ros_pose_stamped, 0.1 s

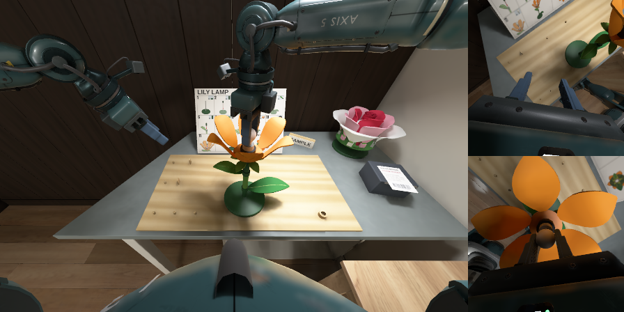R 437 -39 289, 1 0 -100, 87 -49 0, 33. L 462 205 277, 30 -36 -89, -77 -64 0, 55. Base. Head 0 42. Camera 113 0 513, 74 0 -67, 0 -100 0
right_pose: {position: {x: 0.4370, y: -0.0395, z: 0.2889}, orientation: {x: 0.863, y: 0.505, z: 0.003, w: 0.001}}
right_gripper: {position: 0.0330}
left_pose: {position: {x: 0.4623, y: 0.2049, z: 0.2774}, orientation: {x: 0.880, y: -0.411, z: 0.216, w: 0.101}}
left_gripper: {position: 0.0552}
base: {forward: 0.0000, left: 0.0000, turn_left: 0.000}
head: {pan: 0.001, tilt: 0.733}

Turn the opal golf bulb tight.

right_pose: {position: {x: 0.4351, y: -0.0375, z: 0.2879}, orientation: {x: 0.963, y: 0.268, z: -0.001, w: -0.001}}
right_gripper: {position: 0.0271}
left_pose: {position: {x: 0.4625, y: 0.2049, z: 0.2773}, orientation: {x: 0.880, y: -0.410, z: 0.216, w: 0.101}}
base: {forward: -0.0001, left: 0.0002, turn_left: 0.000}
